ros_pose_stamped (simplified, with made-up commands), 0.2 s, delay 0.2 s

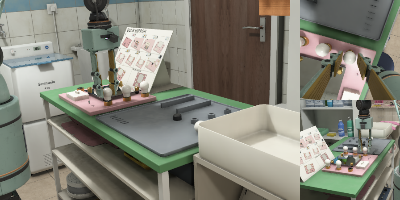R 426 -266 81, 1 0 -100, -99 -13 -1, 47. Base. Camera -170 -1557 430, 50 82 -27, 84 -54 -7
pose: {position: {x: 0.4257, y: -0.2656, z: 0.0815}, orientation: {x: -0.752, y: 0.659, z: -0.003, w: 0.001}}
gripper: {position: 0.0474}
base: {forward: 0.0000, left: 0.0000, turn_left: 0.000}

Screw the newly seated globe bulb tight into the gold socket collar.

pose: {position: {x: 0.4258, y: -0.2661, z: 0.0811}, orientation: {x: -0.920, y: 0.392, z: -0.001, w: 0.000}}
gripper: {position: 0.0314}
base: {forward: 0.0000, left: -0.0001, turn_left: 0.000}
